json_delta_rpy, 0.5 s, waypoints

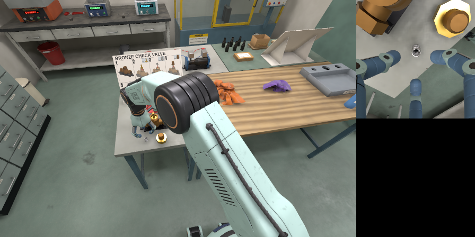R 509 328 885, -1 -1 -100, -97 -25 1, 47, tips 0 -32 147, 27 15 146, -27 16 146. Camera 47 202 1534, 63 -7 -77, -11 -99 0

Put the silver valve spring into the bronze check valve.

{"arm": {"position": {"x": -4.1, "y": 2.0, "z": -35.8}, "rotation": {"roll": 0.0, "pitch": 0.2, "yaw": 2.9}, "index": {"index_x": 0.2, "index_y": 0.2, "index_z": -0.1}, "middle": {"middle_x": 0.0, "middle_y": 0.1, "middle_z": -0.1}}}
